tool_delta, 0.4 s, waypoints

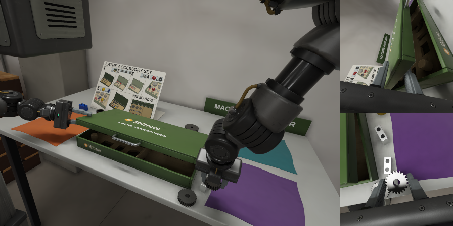R 172 405 413, 14 93 35, 93 0 -38, 47. L -312 380 689, 98 18 13, -14 96 -23, 33. Base. Camera 491, 4 42 91, 100 -10 0

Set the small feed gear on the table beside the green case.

R457458503500500500494 L500499500500500500499
